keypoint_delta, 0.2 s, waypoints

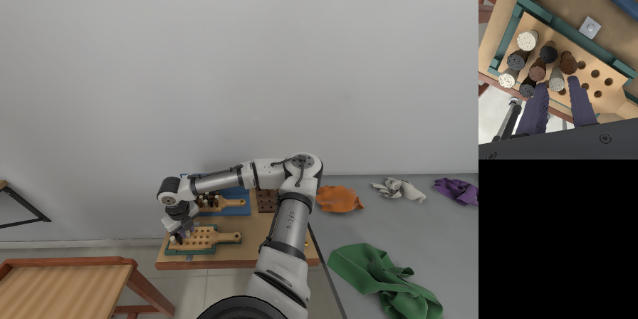R -192 572 313, 1 100 1, 69 -1 72, 24. Base. Camera 648, 0 60 80, 100 0 0

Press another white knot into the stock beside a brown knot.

R501472500500500500500500500
